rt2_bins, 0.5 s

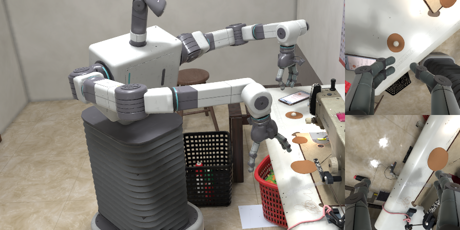R 717 46 107, 5 20 -98, 25 95 21, 126, tips 0 -75 145, 12 73 147, -12 74 147. L 453 509 149, 0 0 -100, -5 -100 0, 29, tips 0 24 145, 12 -22 147, -12 -23 147. Camera 1498 -986 901, -70 57 -43, 66 75 -9

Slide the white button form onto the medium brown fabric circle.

1 128 128 128 128 128 128 0 128 128 128 128 128 128 128 128 128 128 128 128 128 128 128 196 128 128 128 128 128 128 128 128 128
